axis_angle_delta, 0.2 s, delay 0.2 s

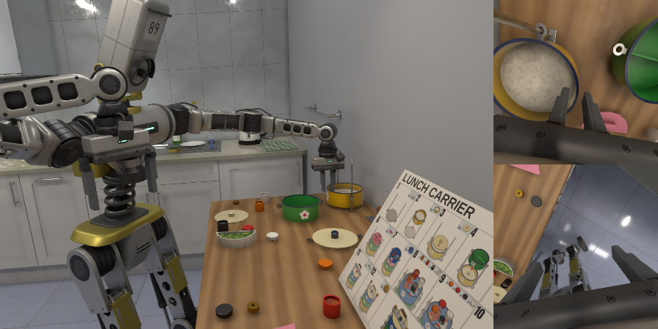R 310 -280 277, 0 0 -100, -29 -96 0, 110. L 508 490 71, 0 0 -100, -86 -51 0, 22. Base. Camera 827 -743 481, -45 86 -24, 89 45 -6

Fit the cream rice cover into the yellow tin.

right position: 0.0 0.0 0.0
left position: -1.3 -3.5 4.3; rotation: 0.00 -0.23 -0.97 0.2; gripper: 2.5
base: 0.0 0.0 0.0
